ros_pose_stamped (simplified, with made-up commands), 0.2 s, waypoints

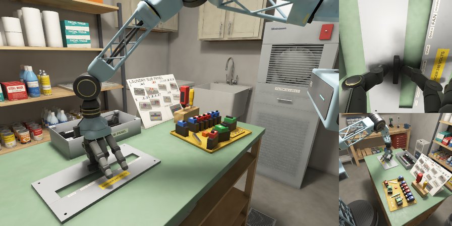R 790 222 36, 0 0 -100, -99 16 0, 28, tips 0 -27 176, 30 125 157, 0 24 178, -30 125 157. Camera 252 626 424, 47 -82 -31, -86 -50 1
pose: {position: {x: 0.7901, y: 0.2220, z: 0.0357}, orientation: {x: 0.646, y: -0.763, z: -0.002, w: 0.000}}
gripper: {position: 0.0283}
thumb: {thumb_x: 0.0000, thumb_y: -0.0272, thumb_z: 0.1757}
index: {index_x: 0.0303, index_y: 0.1249, index_z: 0.1566}
middle: {middle_x: 0.0000, middle_y: 0.0244, middle_z: 0.1782}
ring: {ring_x: -0.0303, ring_y: 0.1250, ring_z: 0.1566}

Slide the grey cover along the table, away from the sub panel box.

pose: {position: {x: 0.7900, y: 0.2222, z: 0.0364}, orientation: {x: 0.646, y: -0.763, z: -0.001, w: -0.001}}
gripper: {position: 0.0265}
thumb: {thumb_x: 0.0000, thumb_y: -0.0256, thumb_z: 0.1757}
index: {index_x: 0.0303, index_y: 0.1251, index_z: 0.1564}
middle: {middle_x: 0.0000, middle_y: 0.0219, middle_z: 0.1782}
ring: {ring_x: -0.0303, ring_y: 0.1251, ring_z: 0.1564}
